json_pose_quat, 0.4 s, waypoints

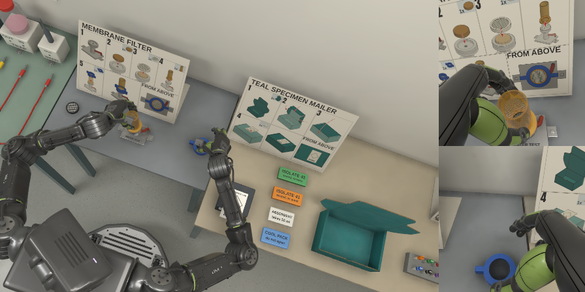R 576 -204 119, 15 48 -87, 94 -33 -2, 83, tips 15 0 125, 23 98 126, 6 98 125, -10 40 66, -21 39 59. L 549 78 153, 13 -37 -92, -94 -33 0, 50, tips 16 -13 125, 24 -78 126, 7 -78 125, -10 -42 57, -22 -41 52. Base. Camera 89 -236 1453, 34 -1 -94, 31 -94 13
{"right": {"position": [0.576, -0.204, 0.119], "rotation": [0.156, -0.788, -0.558, -0.206], "gripper": 0.083, "thumb": [0.015, 0.000, 0.125], "index": [0.023, 0.098, 0.126], "middle": [0.006, 0.098, 0.125], "ring": [-0.010, 0.040, 0.066], "little": [-0.021, 0.039, 0.059]}, "left": {"position": [0.549, 0.078, 0.153], "rotation": [0.116, 0.800, -0.566, 0.161], "gripper": 0.050, "thumb": [0.016, -0.013, 0.125], "index": [0.024, -0.078, 0.126], "middle": [0.007, -0.078, 0.125], "ring": [-0.010, -0.042, 0.057], "little": [-0.022, -0.041, 0.052]}, "base": [0.000, 0.000, 0.000]}

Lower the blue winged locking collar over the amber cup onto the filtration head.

{"right": {"position": [0.578, -0.207, 0.062], "rotation": [0.153, -0.798, -0.540, -0.219], "gripper": 0.084, "thumb": [0.015, -0.003, 0.125], "index": [0.023, 0.096, 0.125], "middle": [0.007, 0.096, 0.125], "ring": [-0.010, 0.040, 0.067], "little": [-0.021, 0.040, 0.059]}, "left": {"position": [0.541, 0.108, 0.191], "rotation": [0.116, 0.800, -0.566, 0.162], "gripper": 0.059, "thumb": [0.015, -0.010, 0.125], "index": [0.024, -0.084, 0.125], "middle": [0.007, -0.084, 0.125], "ring": [-0.010, -0.040, 0.065], "little": [-0.021, -0.039, 0.058]}, "base": [0.000, 0.001, 0.000]}
